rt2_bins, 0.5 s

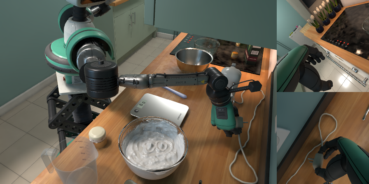R 455 -655 104, 74 21 -64, -39 -63 -67, 32, tips 15 22 124, 27 69 126, 3 68 126, -10 43 56, -22 42 51. L 522 221 249, 17 4 -99, -95 -27 -17, 60, tips 15 -9 124, 21 -84 126, 4 -84 126, -12 -85 122, -27 -87 109. Base. Camera -52 -1015 632, 29 74 -61, 93 -36 0

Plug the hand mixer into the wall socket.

0 144 110 161 209 87 65 210 128 128 128 128 128 128 128 128 128 128 128 128 128 128 128 128 128 128 128 128 128 96 128 128 128 128 128 128 128 128 128 128 128 128 128 128 128 128 128 128
